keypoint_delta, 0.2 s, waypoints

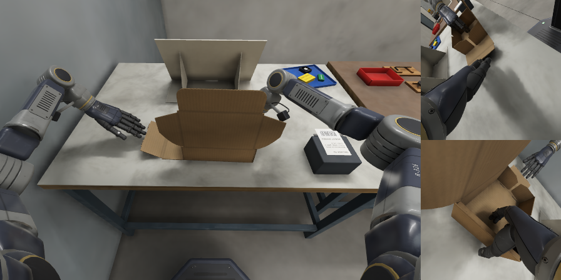R 127 525 453, 11 99 0, -98 11 -13, 77, tips 15 -1 124, 24 93 126, 6 90 125, -10 41 60, -21 40 55. L -353 514 454, -10 99 1, -99 -10 4, 30, tips 55 -104 74, 27 -144 96, 4 -153 103, -18 -145 98, -40 -123 85. Base. Head 0 50. Camera 1327, 0 77 64, 100 0 0

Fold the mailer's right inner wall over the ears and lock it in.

R497509500511495500503501498t500501500i500501499m500502500r500500503l500499502 L496508501526508499535496497i499500500m500491488r500501500l501501501 B500500500
